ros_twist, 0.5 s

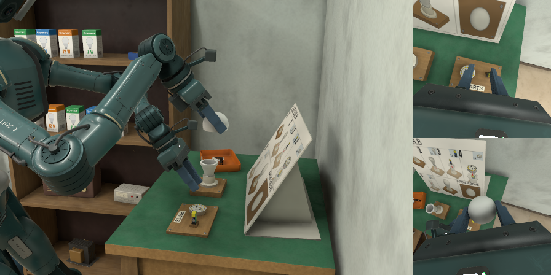R 572 -217 308, 61 11 -79, 18 -98 0, 56. L 542 -90 113, 55 -18 -81, -32 -95 0, 36. Base. Camera 418 -1124 544, 14 95 -28, 99 -15 0

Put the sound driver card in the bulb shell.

right_twist: {linear: {x: 0.000, y: 0.000, z: 0.000}, angular: {x: 0.00, y: 0.00, z: 0.00}}
right_gripper: {position: 0.046}
left_twist: {linear: {x: -0.025, y: -0.069, z: -0.051}, angular: {x: -0.01, y: 0.01, z: -0.03}}
left_gripper: {position: 0.036}
cmd_vel: {linear: {x: 0.000, y: 0.000}, angular: {z: 0.000}}
